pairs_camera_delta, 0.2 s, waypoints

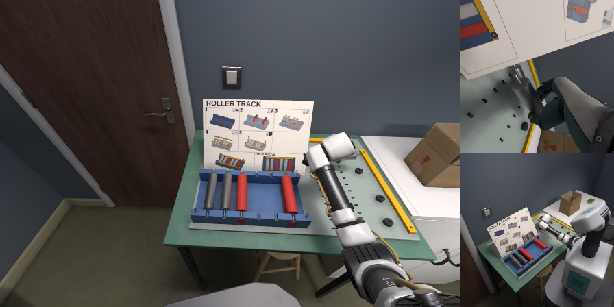R 416 12 766, 59 52 61, -6 -73 68, 29, tips 15 26 124, 23 70 125, 6 70 125, -10 40 59, -21 39 53. Base. Camera 653, 0 -71 -71

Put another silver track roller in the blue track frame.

position x=-23 y=-8 z=-26 rotation rx=-0.3 ry=-2.4 rz=-9.6 grip=-15 thumb thumb_x=+3 thumb_y=+30 thumb_z=-12 index index_x=-2 index_y=-16 index_z=-5 middle middle_x=-1 middle_y=-15 middle_z=-5 ring ring_x=+0 ring_y=+1 ring_z=-1 little little_x=+0 little_y=+0 little_z=-1 | base forward=+0 left=+0 turn_left=+0.0
